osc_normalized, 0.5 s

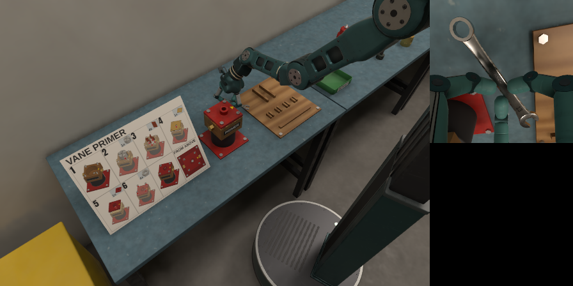R 543 -142 47, 0 0 -100, -86 -51 0, 16, tips 0 -16 135, 15 9 136, -14 8 135. Base. Camera 96 670 950, 34 -52 -78, -85 -53 -2

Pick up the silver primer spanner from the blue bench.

[-0.025, -0.039, 0.053, -0.065, 0.007, 0.379, 0.98, 0.000, 0.000, 0.000, 0.000, 0.000, 0.000, 0.000, 0.000, 0.000, 0.000, 0.000, 0.000]
